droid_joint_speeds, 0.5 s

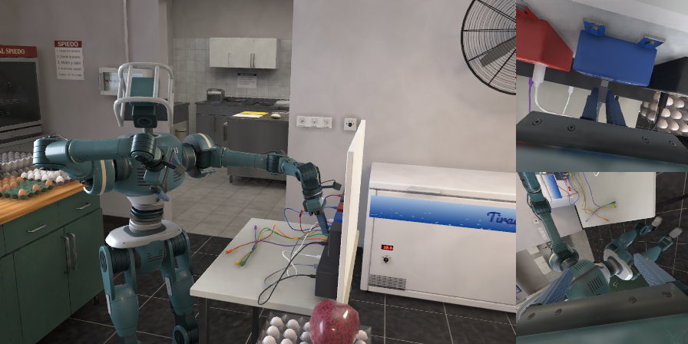R joints -62 141 74 79 -18 94 -172, 418 -114 412, -48 61 -62, 35 -52 -78, 110. L joints 84 47 -77 74 65 -89 61, 608 377 206, 27 23 -94, 59 -81 -3, 15. Torso joints 488. Base. Camera 1606 -738 771, -75 61 -24, 63 78 2

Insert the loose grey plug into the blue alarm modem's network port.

[0.00, 0.01, 0.00, -0.01, 0.00, 0.00, 0.00, 0.00, 0.00, -0.03, 0.01, -0.08, 0.01, 0.00, -0.05, 1.00, 0.000, -0.001, 0.000, 0.000]
